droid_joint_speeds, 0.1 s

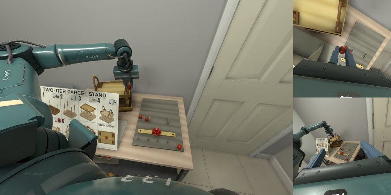R joints 1 27 37 133 -69 83 -26, 343 -234 1201, 45 89 -7, 88 -45 -12, 110. L joints 112 73 -111 108 -99 84 74, 455 405 1072, 20 16 -97, 63 -77 0, 20. Torso joints 473. Base. Head 34 40. Camera 99 48 1410, 63 43 -65, 56 -83 0

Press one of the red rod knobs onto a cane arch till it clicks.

[0.00, 0.00, 0.01, 0.01, 0.00, 0.00, 0.00, 0.00, 0.03, 0.41, 0.12, -0.27, -0.13, 0.11, -0.38, 1.00, 0.000, 0.000, 0.000, 0.00, 0.00, 0.00]
